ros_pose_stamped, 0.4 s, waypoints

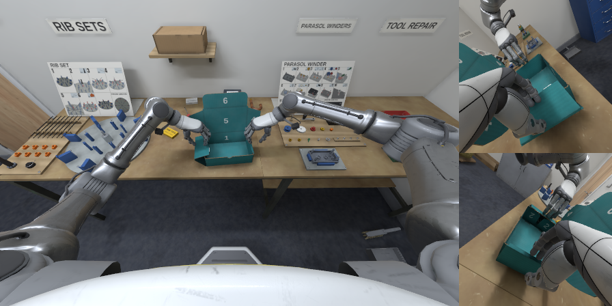R 629 -124 87, 0 11 -99, -2 99 11, 34, tips 14 25 134, 24 76 135, 7 76 135, -11 76 131. L 612 142 89, 1 -10 -99, -9 99 -11, 34, tips 14 -26 134, 25 -75 135, 6 -76 135, -12 -77 132. Base. Head 0 52. Camera 131 0 623, 62 0 -79, 0 -100 0
right_pose: {position: {x: 0.6286, y: -0.1245, z: 0.0875}, orientation: {x: 0.012, y: -0.998, z: -0.054, w: 0.001}}
right_gripper: {position: 0.0342}
right_thumb: {thumb_x: 0.0145, thumb_y: 0.0254, thumb_z: 0.1339}
right_index: {index_x: 0.0243, index_y: 0.0756, index_z: 0.1349}
right_middle: {middle_x: 0.0066, middle_y: 0.0760, middle_z: 0.1352}
right_ring: {ring_x: -0.0110, ring_y: 0.0765, ring_z: 0.1309}
left_pose: {position: {x: 0.6120, y: 0.1418, z: 0.0889}, orientation: {x: -0.046, y: 0.998, z: -0.053, w: 0.005}}
left_gripper: {position: 0.0340}
left_thumb: {thumb_x: 0.0144, thumb_y: -0.0255, thumb_z: 0.1342}
left_index: {index_x: 0.0248, index_y: -0.0755, index_z: 0.1354}
left_middle: {middle_x: 0.0064, middle_y: -0.0761, middle_z: 0.1350}
left_ring: {ring_x: -0.0117, ring_y: -0.0768, ring_z: 0.1317}
base: {forward: 0.0000, left: 0.0000, turn_left: 0.000}
head: {pan: 0.001, tilt: 0.900}

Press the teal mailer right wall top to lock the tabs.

right_pose: {position: {x: 0.6274, y: -0.1249, z: 0.0651}, orientation: {x: 0.013, y: -0.999, z: -0.053, w: 0.002}}
right_gripper: {position: 0.0340}
right_thumb: {thumb_x: 0.0142, thumb_y: 0.0256, thumb_z: 0.1339}
right_index: {index_x: 0.0243, index_y: 0.0754, index_z: 0.1348}
right_middle: {middle_x: 0.0066, middle_y: 0.0758, middle_z: 0.1352}
right_ring: {ring_x: -0.0109, ring_y: 0.0757, ring_z: 0.1306}
left_pose: {position: {x: 0.6115, y: 0.1420, z: 0.0671}, orientation: {x: -0.045, y: 0.998, z: -0.051, w: 0.003}}
left_gripper: {position: 0.0338}
left_thumb: {thumb_x: 0.0142, thumb_y: -0.0258, thumb_z: 0.1345}
left_index: {index_x: 0.0248, index_y: -0.0754, index_z: 0.1354}
left_middle: {middle_x: 0.0065, middle_y: -0.0760, middle_z: 0.1350}
left_ring: {ring_x: -0.0116, ring_y: -0.0767, ring_z: 0.1317}
base: {forward: 0.0000, left: 0.0001, turn_left: 0.001}
